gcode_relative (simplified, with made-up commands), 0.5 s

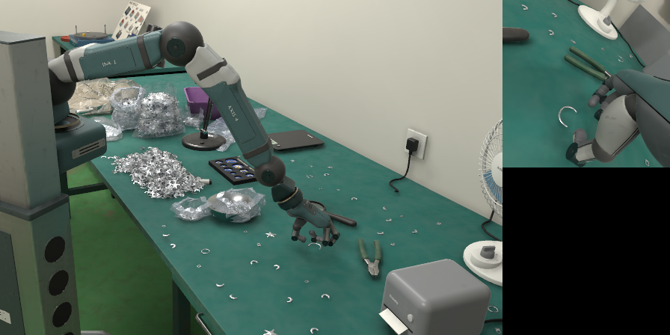R 287 -620 14, 12 0 -99, 16 -99 2, 25, tips 16 19 106, 16 75 107, 6 43 75. Base. Camera -850 -986 715, 83 40 -39, 45 -89 5

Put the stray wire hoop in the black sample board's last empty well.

G91 G1 X14.8 Y1.5 Z-19.2 A0.0 B0.2 C1.3 S27.4
